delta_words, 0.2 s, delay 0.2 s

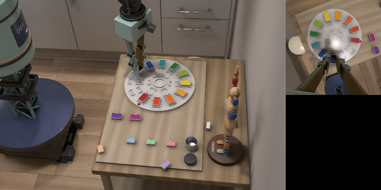R -88 1054 1095, 0 100 -2, -60 -2 -80, 23. Camera 1129, -5 75 66, 100 6 0

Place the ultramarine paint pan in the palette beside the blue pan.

R right 2 down 16 away 6 tipaway 1 cw 1 close 6
